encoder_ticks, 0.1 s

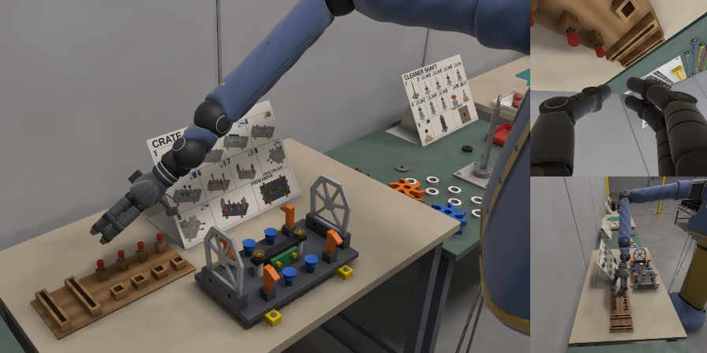R joints 88 36 -125 93 -5 -17 38, 953 -72 152, 60 48 -63, -31 88 37, 20, tips 0 -22 177, 15 20 178, -15 21 179. Torso joints 911. Base. Camera 273 826 919, 27 -82 -50, -95 -32 1
3055,2452,631,3110,1993,1860,2481,20,0,-22,177,15,20,178,-15,21,179,911,0,0,2048

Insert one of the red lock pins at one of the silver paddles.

2987,2443,646,3030,2080,1929,2403,20,0,-22,177,15,21,178,-15,21,179,911,0,0,2048
